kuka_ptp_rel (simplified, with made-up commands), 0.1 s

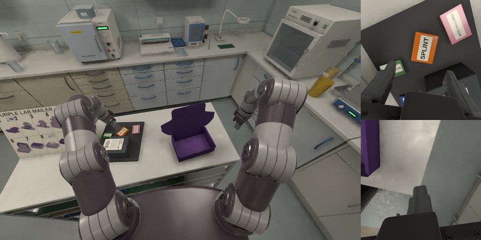R joints 24 33 16 89 0 42 -58, 465 -368 182, 1 0 -100, 56 -83 1, 0. L joints 24 58 7 65 10 46 -65, 568 382 121, 12 -8 -99, -57 -82 -1, 81. Torso joints 847. Base. Camera 20 -5 818, 63 -4 -77, -7 -100 0

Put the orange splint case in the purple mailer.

R: PTP_REL {A1 -0.04, A2 0.14, A3 -0.05, A4 -0.16, A5 -0.02, A6 0.11, A7 0.05}
L: PTP_REL {A1 -1.08, A2 2.97, A3 -0.03, A4 -2.21, A5 -0.11, A6 -0.82, A7 1.55}
L: GRIP(85.0)
